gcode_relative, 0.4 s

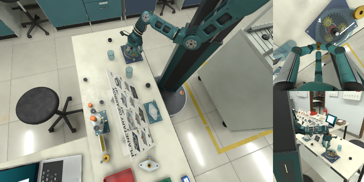R 48 -398 96, 0 0 -100, -75 66 0, 15, tips 0 -15 153, 13 8 152, -15 9 153. Base. Camera 595 -276 787, -37 -4 -93, -26 96 6

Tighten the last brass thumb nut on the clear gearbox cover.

G91 G1 X-0.3 Y0.0 Z-0.8 A-0.2 B0.1 C45.4 S14.0
